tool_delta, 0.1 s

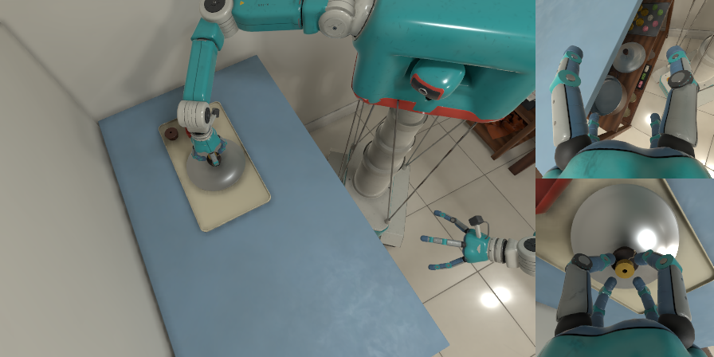R -229 889 496, 0 100 1, 44 1 -90, 39, tips 0 -26 123, 26 0 123, 0 27 123, -27 0 123. L 404 898 216, -72 61 33, 17 -31 93, 126, tips 0 73 123, 73 0 123, 0 -73 123, -73 0 123. Base. Camera 965, -5 91 42, 100 6 0

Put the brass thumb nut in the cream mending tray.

R500500501501500555501t500500500i500500500m500500500r500500500 L500500500 B500500500
